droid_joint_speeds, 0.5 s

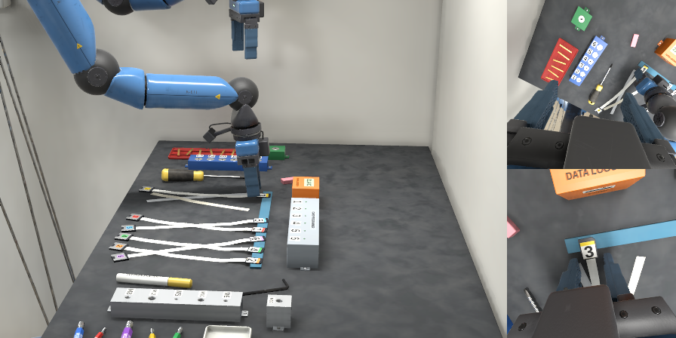R joints 6 19 66 -2 -78 16, 566 -272 25, 11 -5 -99, -37 -93 0, 36. L joints -28 48 67 0 -115 28, 610 -62 303, 0 0 -100, 0 -100 0, 94. Torso joints 831. Camera 10 -2003 716, 29 90 -33, 95 -31 0

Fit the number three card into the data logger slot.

[0.00, 0.02, -0.08, 0.00, 0.06, 0.00, 1.00, 0.00, 0.00, -0.01, 0.00, 0.00, 0.00, 0.00, 0.000]
